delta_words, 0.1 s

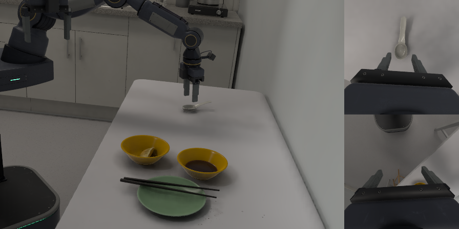R -344 258 1136, 0 100 0, 75 0 66, 110. L 116 494 1388, 7 100 4, 43 1 -90, 57. Camera 1308, 4 38 92, 100 -9 0

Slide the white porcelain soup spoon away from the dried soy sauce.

R right 0 tipaway 0 L left 1 down 22 away 3 tipright 1 close 2
